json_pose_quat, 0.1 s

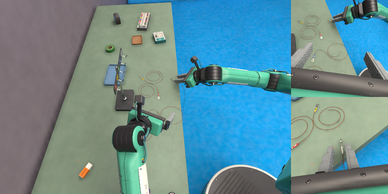R 710 -63 35, 79 20 -58, 25 -97 0, 24. L 561 241 224, 29 -80 -53, -94 -35 1, 110. Camera 284 502 816, 47 -37 -80, -68 -73 -7
{"right": {"position": [0.710, -0.063, 0.035], "rotation": [0.055, -0.883, -0.113, -0.452], "gripper": 0.024}, "left": {"position": [0.561, 0.241, 0.224], "rotation": [0.281, 0.718, -0.497, 0.398], "gripper": 0.110}}

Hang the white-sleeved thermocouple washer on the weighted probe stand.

{"right": {"position": [0.711, -0.063, 0.034], "gripper": 0.014}, "left": {"rotation": [0.280, 0.718, -0.497, 0.398]}}
